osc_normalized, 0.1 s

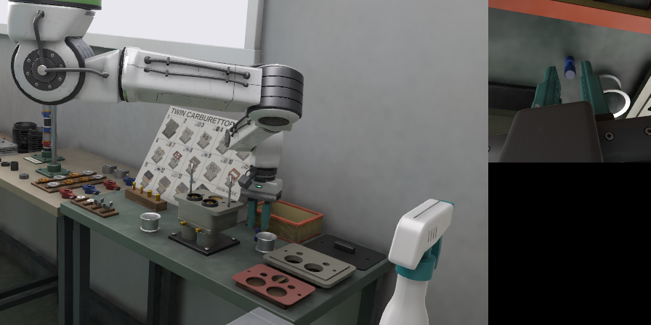R 855 -47 847, 0 0 -100, 35 -94 0, 25. Base. Camera -104 -782 1306, 75 62 -24, 65 -75 8

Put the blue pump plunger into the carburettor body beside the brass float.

[-0.001, 0.000, -0.006, 0.000, 0.000, 0.000, 0.47, 0.000, 0.000, 0.000]
